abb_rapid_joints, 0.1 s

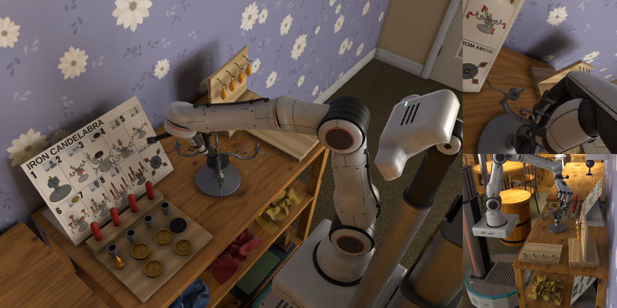R joints -20 10 102 -69 84 50, 589 31 168, -19 -23 -95, 72 -69 3, 4, tips 21 53 176, 34 78 178, 8 78 177, -14 60 80, -31 59 72. Torso joints 381. Base. Camera -103 727 1154, 44 -53 -72, -76 -65 1
MoveAbsJ [-19.8,9.6,101.7,-68.7,83.6,50.2], vmax, fine, tool0;
g_MoveTo 3.7;
Set_thumb [21.2,53.0,176.1];
Set_index [33.5,78.1,177.7];
Set_middle [8.3,77.9,176.9];
Set_ring [-14.0,60.2,79.8];
Set_little [-31.0,59.4,71.9];
Set_torso [381.3];
Set_base [0.0,0.0,0.0];

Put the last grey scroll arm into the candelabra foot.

MoveAbsJ [-19.6,9.9,101.6,-68.1,83.3,49.9], vmax, fine, tool0;
g_MoveTo 0.0;
Set_thumb [24.3,82.7,164.4];
Set_index [30.6,63.6,171.8];
Set_middle [7.6,64.7,170.3];
Set_ring [-14.2,60.5,79.6];
Set_little [-30.5,59.4,71.7];
